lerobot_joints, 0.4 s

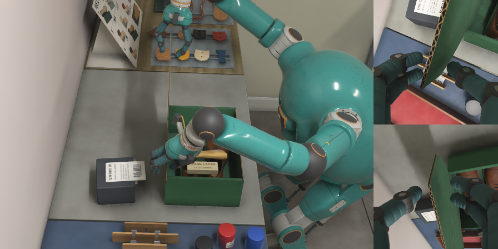R joints 148 60 -70 78 111 -105 -99, 542 -113 282, 19 17 -97, -91 41 -11, 34, tips 0 -26 146, 12 26 146, -12 26 147. L joints 139 77 -74 54 -68 97 -159, 641 350 252, 31 -35 -88, -95 -15 -28, 29, tips 0 22 146, 12 -23 147, -12 -23 147. Torso joints 325. Base. Camera 833 1269 1231, -19 -72 -67, -98 21 5
{"right_j1.pos": 148.3, "right_j2.pos": 60.2, "right_j3.pos": -69.9, "right_j4.pos": 77.8, "right_j5.pos": 111.4, "right_j6.pos": -105.1, "right_j7.pos": -98.9, "right_grip.pos": 27, "right_thumb_x.pos": 0.0, "right_thumb_y.pos": -25.5, "right_thumb_z.pos": 145.7, "right_index_x.pos": 11.5, "right_index_y.pos": 25.5, "right_index_z.pos": 146.4, "right_middle_x.pos": -11.5, "right_middle_y.pos": 25.8, "right_middle_z.pos": 146.7, "left_j1.pos": 138.8, "left_j2.pos": 77.4, "left_j3.pos": -74.0, "left_j4.pos": 53.6, "left_j5.pos": -67.7, "left_j6.pos": 97.3, "left_j7.pos": -159.5, "left_grip.pos": 23, "left_thumb_x.pos": 0.0, "left_thumb_y.pos": 22.4, "left_thumb_z.pos": 145.9, "left_index_x.pos": 11.5, "left_index_y.pos": -23.3, "left_index_z.pos": 146.6, "left_middle_x.pos": -11.5, "left_middle_y.pos": -23.3, "left_middle_z.pos": 146.6, "t1.pos": 324.7, "forward.pos": 0.0, "left.pos": 0.0, "turn_left.pos": 0.0}

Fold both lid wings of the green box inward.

{"right_j1.pos": 148.4, "right_j2.pos": 60.9, "right_j3.pos": -72.0, "right_j4.pos": 79.4, "right_j5.pos": 112.2, "right_j6.pos": -102.9, "right_j7.pos": -98.6, "right_grip.pos": 15, "right_thumb_x.pos": 0.0, "right_thumb_y.pos": -16.2, "right_thumb_z.pos": 145.7, "right_index_x.pos": 11.5, "right_index_y.pos": 20.1, "right_index_z.pos": 146.3, "right_middle_x.pos": -11.5, "right_middle_y.pos": 18.0, "right_middle_z.pos": 146.7, "left_j1.pos": 139.1, "left_j2.pos": 78.5, "left_j3.pos": -76.9, "left_j4.pos": 56.5, "left_j5.pos": -65.0, "left_j6.pos": 95.2, "left_j7.pos": -159.7, "left_grip.pos": 10, "left_thumb_x.pos": 0.0, "left_thumb_y.pos": 13.0, "left_thumb_z.pos": 145.9, "left_index_x.pos": 11.5, "left_index_y.pos": -15.5, "left_index_z.pos": 146.6, "left_middle_x.pos": -11.5, "left_middle_y.pos": -15.5, "left_middle_z.pos": 146.6, "t1.pos": 325.0, "forward.pos": 0.0, "left.pos": -0.1, "turn_left.pos": 0.0}
